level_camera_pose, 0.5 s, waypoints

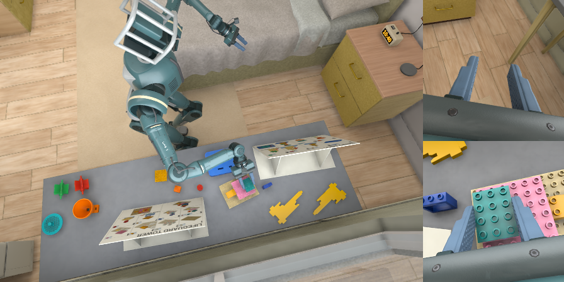R 165 1200 226, 31 68 -67, -90 0 -43, 46. L 170 1078 1007, 78 57 -26, -31 -1 -95, 39. Base. Camera 1256, -2 93 36, 100 2 0
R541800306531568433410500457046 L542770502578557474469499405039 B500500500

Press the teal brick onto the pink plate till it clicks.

R540806306529571436410498457034 L543770502578557474469499405039
